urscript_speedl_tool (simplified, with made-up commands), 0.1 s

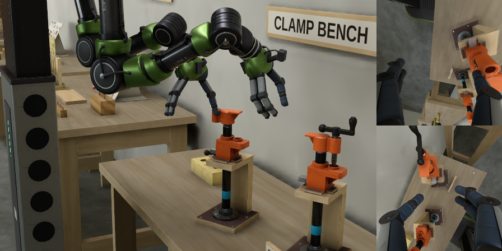R 219 321 1387, 41 91 -11, -56 15 -82, 61, tips 0 -40 146, 12 38 147, -12 38 147. L 14 379 1578, 1 96 -27, 88 12 45, 126, tips 0 76 145, 12 -74 147, -12 -74 147. Base. Camera 736, 0 26 97, 100 0 0

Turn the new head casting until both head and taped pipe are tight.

right: speedl(in_tool([0.000, 0.000, 0.000, 0.00, 0.00, 0.00]), a=5)
right: rq_move(131)
right: set_thumb([0.000, 0.000, 0.000])
right: set_index([0.000, 0.000, 0.000])
right: set_middle([0.000, 0.000, 0.000])
left: speedl(in_tool([-0.008, 0.172, -0.018, 0.00, 0.00, 0.00]), a=5)
left: rq_move(0)
left: set_thumb([0.000, 0.000, 0.000])
left: set_index([0.000, 0.000, 0.000])
left: set_middle([0.000, 0.000, 0.000])
set_base([0.000, 0.000, 0.00])
